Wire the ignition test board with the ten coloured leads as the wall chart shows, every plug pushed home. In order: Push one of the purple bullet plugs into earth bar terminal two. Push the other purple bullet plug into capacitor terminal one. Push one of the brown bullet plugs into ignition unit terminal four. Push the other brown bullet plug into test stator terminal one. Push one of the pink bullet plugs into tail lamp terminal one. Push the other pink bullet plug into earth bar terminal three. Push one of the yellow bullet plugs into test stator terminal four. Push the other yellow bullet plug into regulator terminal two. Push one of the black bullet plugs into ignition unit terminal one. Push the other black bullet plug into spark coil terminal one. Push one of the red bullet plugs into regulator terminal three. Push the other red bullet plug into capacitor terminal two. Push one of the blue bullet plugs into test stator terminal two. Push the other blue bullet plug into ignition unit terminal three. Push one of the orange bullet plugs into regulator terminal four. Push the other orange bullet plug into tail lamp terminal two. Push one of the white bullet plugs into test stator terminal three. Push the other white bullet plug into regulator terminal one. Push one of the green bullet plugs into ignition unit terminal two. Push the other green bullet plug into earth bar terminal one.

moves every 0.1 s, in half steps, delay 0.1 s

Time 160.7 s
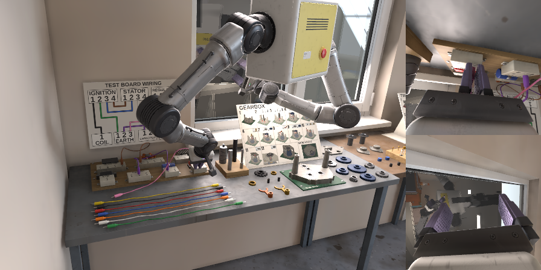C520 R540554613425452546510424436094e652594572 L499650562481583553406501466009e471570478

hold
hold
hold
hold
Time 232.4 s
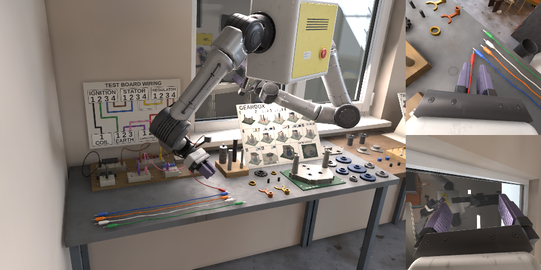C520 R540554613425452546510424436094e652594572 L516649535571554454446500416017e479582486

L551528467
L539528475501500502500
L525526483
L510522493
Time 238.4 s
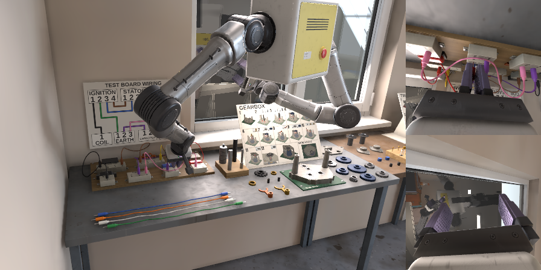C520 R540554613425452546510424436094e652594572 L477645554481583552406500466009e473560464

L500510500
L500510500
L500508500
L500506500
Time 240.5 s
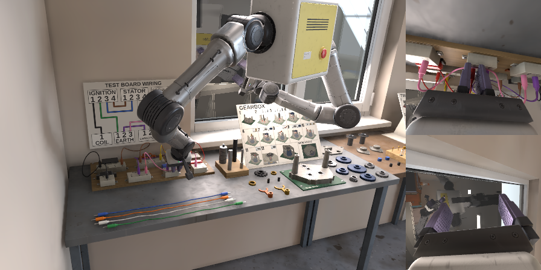C520 R540554613425452546510424436094e652594572 L477650554481583552406500466018e475564465

hold
hold
hold
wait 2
L502482495499498498500
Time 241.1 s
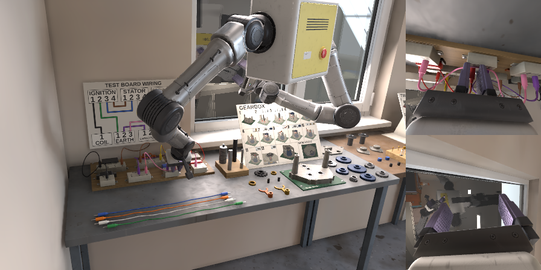C520 R540554613425452546510424436094e652594572 L477650554481583552406500466017e474563465

L506460488496496497500
L508436480489490496500
L511422477484482494500
L518420473477472489500e476456492
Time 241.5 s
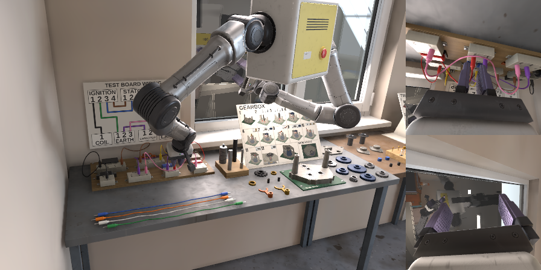C520 R540554613425452546510424436094e652594572 L478640551480586547408500461017e472558462

L525430468470466483500
L530450461468464480500
L534472459469462477500
L537488458470462474500
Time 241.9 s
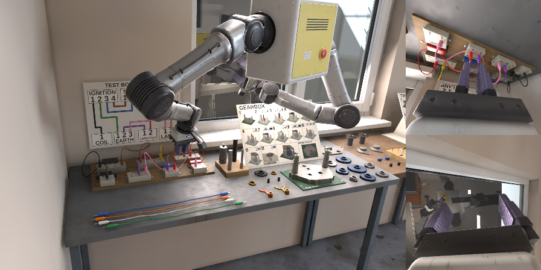C520 R540554613425452546510424436094e652594572 L483627544483596524420501440017e468551461

L537496458471462472500
L537500458473460471500
L540502459475460470500
L543502460477462466500
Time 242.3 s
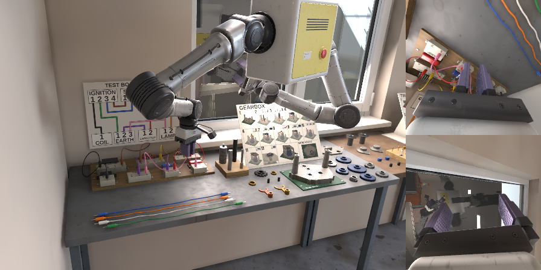C520 R540554613425452546510424436094e652594572 L491626535500600501441501419017e468551461

L539502461481462465500
L536506465483462464500
L535512468485462463500
L534520473489462463500
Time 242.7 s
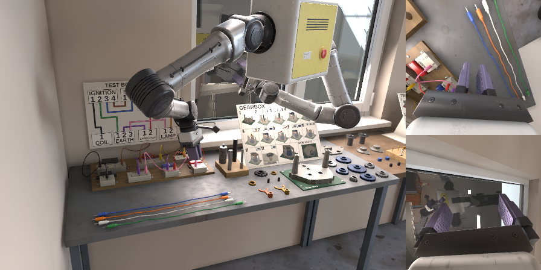C520 R540554613425452546510424436094e652594572 L500627527527596491465500406017e469549460

L531528476491462462500
L529532477494462461500
L528532480497460461500
L528532480499462461500
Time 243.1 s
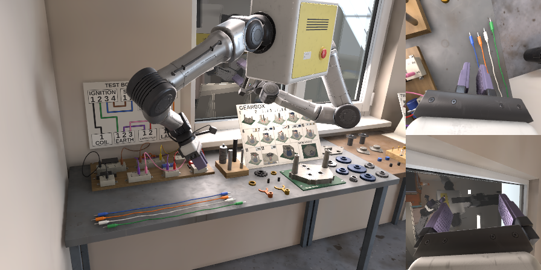C520 R540554613425452546510424436094e652594572 L506633522554584497493501400017e470548457

L527536483502462462500
L524544486505462464500
L521550488506464466500
L517552490508470470500
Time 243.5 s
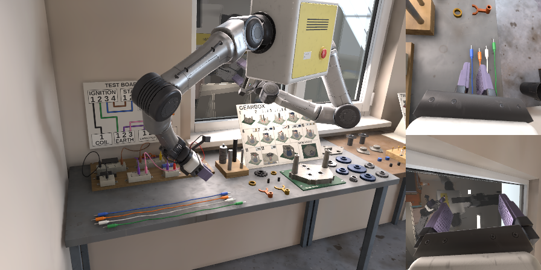C520 R540554613425452546510424436094e652594572 L512641518573566516521500402017e474550455

L513548494507476477500
L506530499505486487500
hold
hold
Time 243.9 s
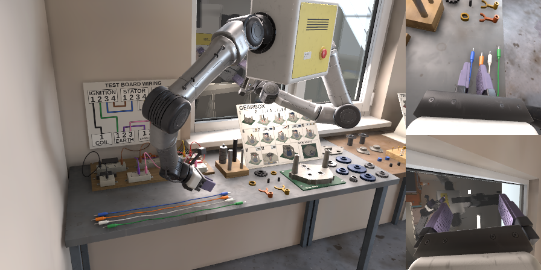C520 R540554613425452546510424436094e652594572 L514650517579554530536500407017e480558455

L499500498
L504502500
L520506506
L538512515
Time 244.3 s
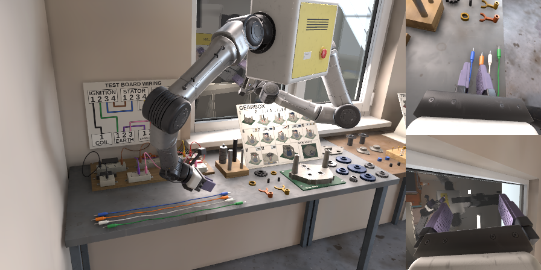C520 R540554613425452546510424436094e652594572 L514650517579554530535500406017e480559455

L554516521498502501500
L559520521
L544522517
L527522509
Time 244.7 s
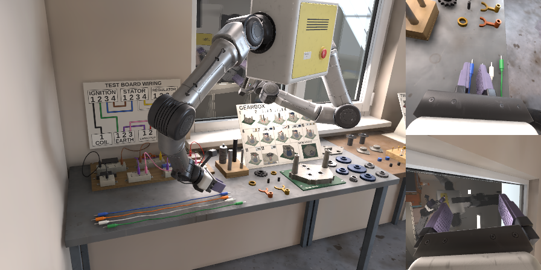C520 R540554613425452546510424436094e652594572 L525653521579555529534500406017e483564457

L511520504
L503516501
L500514500
L498510501
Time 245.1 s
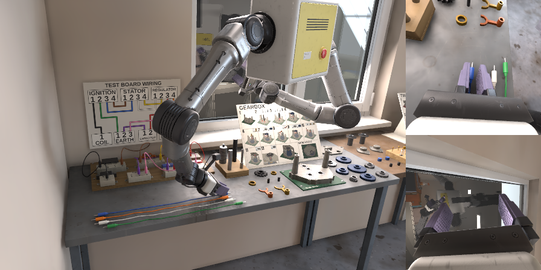C520 R540554613425452546510424436094e652594572 L528657522579555529534499406017e486568458

hold
hold
L498504501501500502483
hold
hold
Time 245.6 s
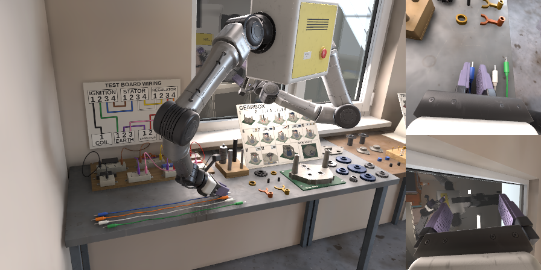C520 R540554613425452546510424436094e652594572 L528658522579554529534500406016e486569458

hold
hold
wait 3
L494482505498504505500e479482501
L487458511496510511500
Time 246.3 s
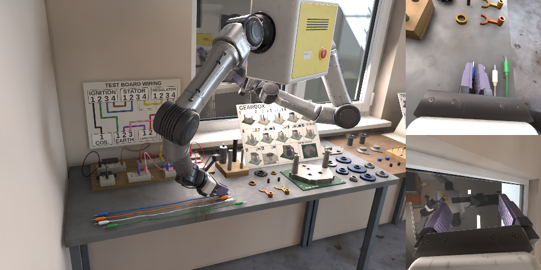C520 R540554613425452546510424436094e652594572 L528658522579554529534500406009e486569458

L476426518495518518500
L466406525493524523500
L452400534494532529500
L443406543494536534500
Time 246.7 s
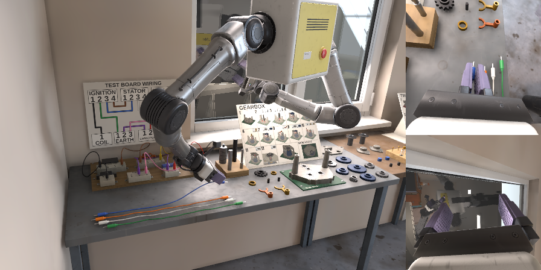C520 R540554613425452546510424436094e652594572 L523644526574565518523500403009e476559459

L435418549496540537500
L427432552498540538500
L423448552501540539500
L421458553506540539500
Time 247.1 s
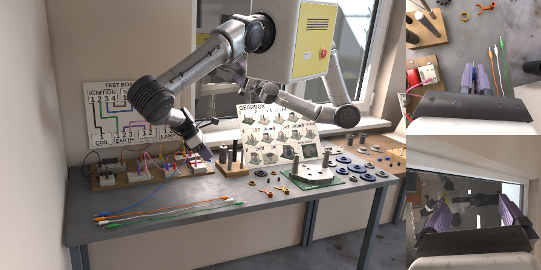C520 R540554613425452546510424436094e652594572 L509627535556583497495500400009e468554464

L419470552508540540500
L417480553510540540500
L415488554514540538500
L413492555517540536500
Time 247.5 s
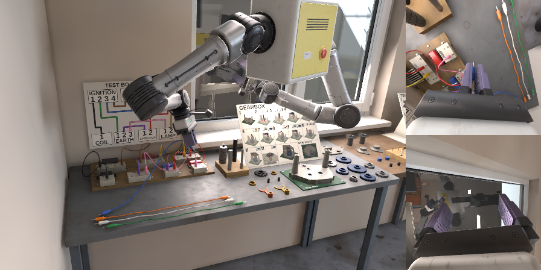C520 R540554613425452546510424436094e652594572 L492619546528596490467500406009e463556473

L411492551519540535500
L413492550521540534500
L412494549524540531500
L412498549527540529500
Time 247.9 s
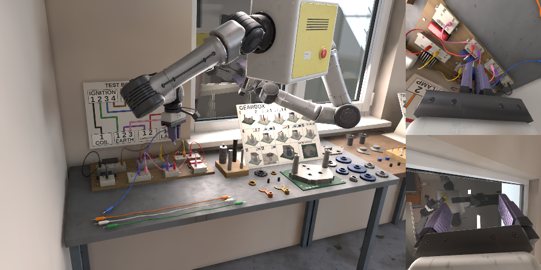C520 R540554613425452546510424436094e652594572 L473617558500600499441499419009e460556479

L410508548529540528500
L413522546533540527500
L423550539534540524500
L438576528535538521500e509512496
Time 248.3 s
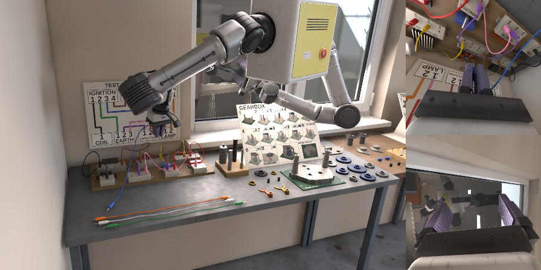C520 R540554613425452546510424436094e652594572 L455619568483596522420500440009e459554479

L460596514532534516500
L479598503526528512500
L494584496517520507500
L500562496511510504500
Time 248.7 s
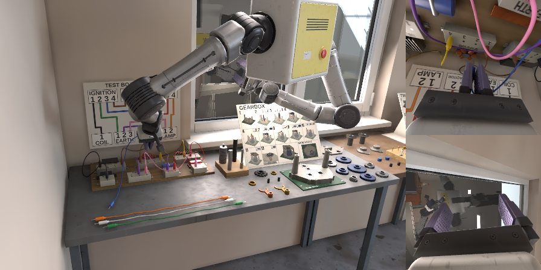C520 R540554613425452546510424436094e652594572 L445637572480586546408499462009e461558479

L503534496
hold
hold
hold
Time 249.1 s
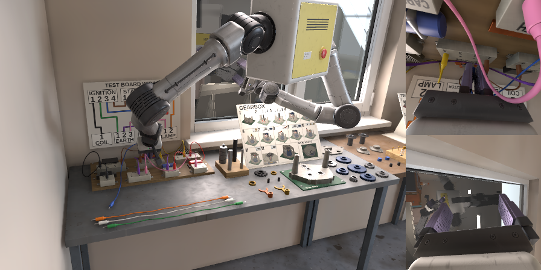C520 R540554613425452546510424436094e652594572 L445645572481584551406499466009e463562480

L500506500502502499500
L500510500
L500512500
L500510500
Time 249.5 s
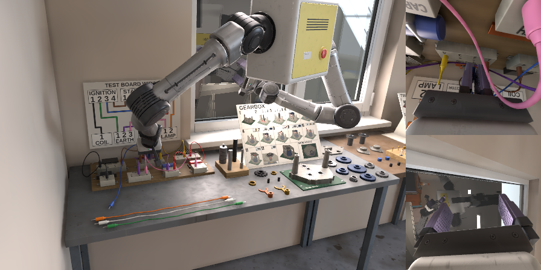C520 R540554613425452546510424436094e652594572 L445646572481583552406500467009e463562480

L500510500
L500508500
L500506500
hold
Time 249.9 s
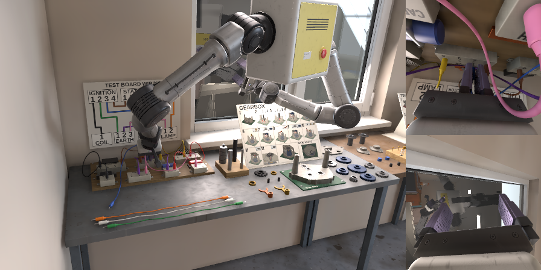C520 R540554613425452546510424436094e652594572 L445648572481583552406500467009e464563481

hold
L502508499
L502514499
L502518499
L504518498499500498500
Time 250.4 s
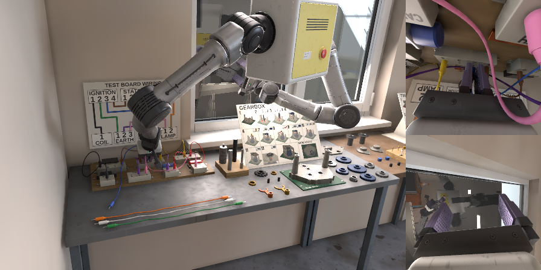C520 R540554613425452546510424436094e652594572 L445649572481583553406500467009e464564481

L504520498
L504522498
hold
hold
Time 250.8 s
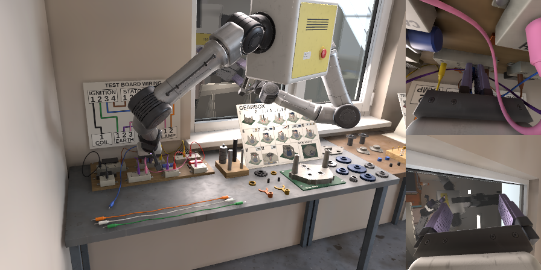C520 R540554613425452546510424436094e652594572 L445650572482582553406500467009e465565481

hold
hold
L502508499
L502502499497500499510
L500500500497500499508
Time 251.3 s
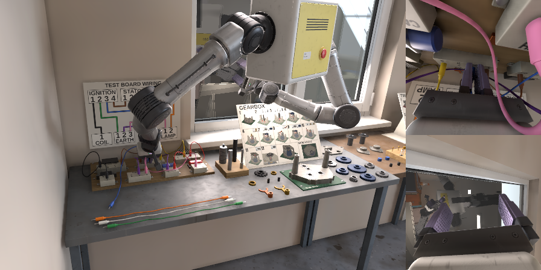C520 R540554613425452546510424436094e652594572 L445650572482583553406500467009e465565481

hold
hold
L500500500
hold
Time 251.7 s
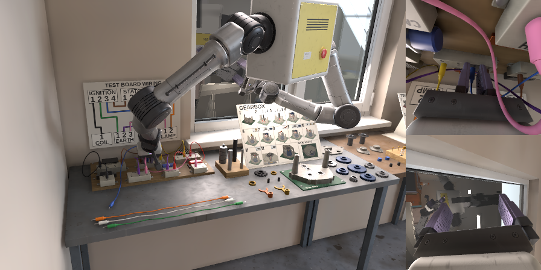C520 R540554613425452546510424436094e652594572 L445650572482583552406500467017e464565482

hold
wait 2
L500482496497500499500
L501460488495500498503
L498436477487502495500
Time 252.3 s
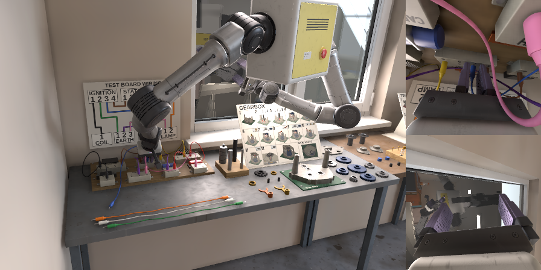C520 R540554613425452546510424436094e652594572 L445648571482584551406500467017e464564481

L494424469476506492500
L487420460464508490500
L484428448456510488500
L480450434450512484500
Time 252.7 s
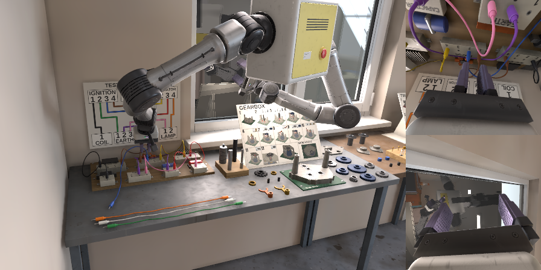C520 R540554613425452546510424436094e652594572 L443632564489593534404499471020e458551477

L475470425448512485500
L473486420447512486500
L471496416447512487500
L470500414446512488500
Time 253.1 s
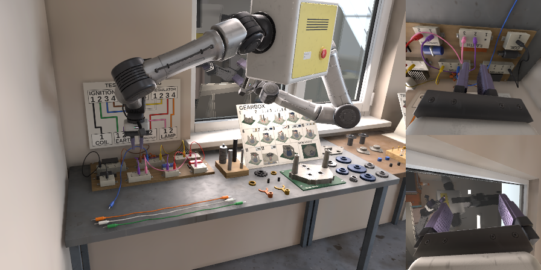C520 R540554613425452546510424436094e652594572 L438626548500600499402500479020e454543477

L469502417447512490500
L469510422446512493500
L470518423446512493500e490514536
L471528425444512494500e492522544
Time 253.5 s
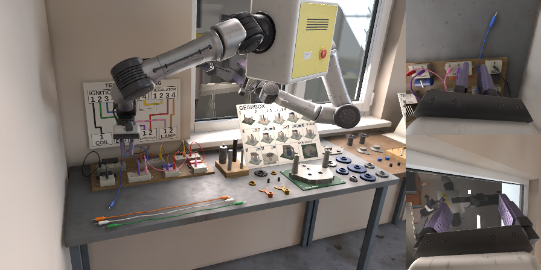C520 R540554613425452546510424436094e652594572 L432628531505592461401500488020e453544481

L471536430445512495500
L475546439447512496500
L480552450451512499500
L486554462458510500500
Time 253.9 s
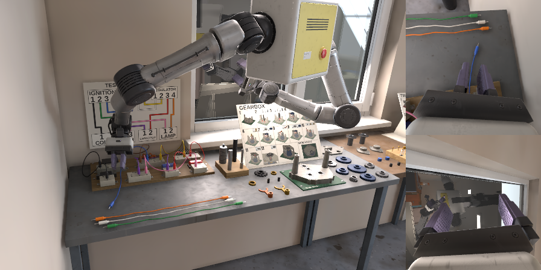C520 R540554613425452546510424436094e652594572 L426636517504571429400501496020e452550491

L491548476465508501500
L494530487479506501500
L498512496
hold
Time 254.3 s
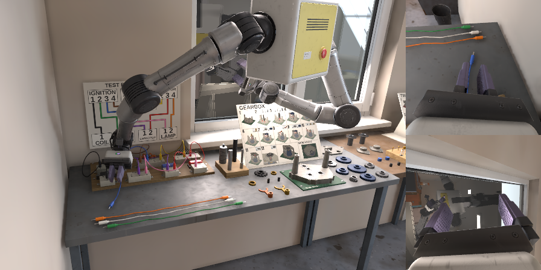C520 R540554613425452546510424436094e652594572 L425644512500555416400500501020e454560502

hold
L500510478500504500500
L498520454500508500500
L499530438500510500500
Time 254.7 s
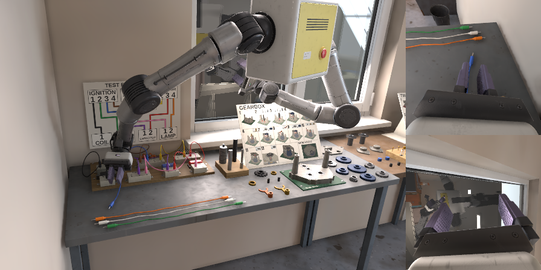C520 R540554613425452546510424436094e652594572 L424645509498555416400500503020e455560501

L498538441500510500500
L499544456500508500500
L500544473
L501534488
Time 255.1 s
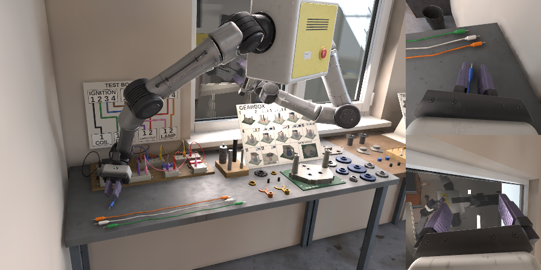C520 R540554613425452546510424436094e652594572 L424653498493554416400500509020e457562497

L501524497502502499500
L498516501
L498512501
hold
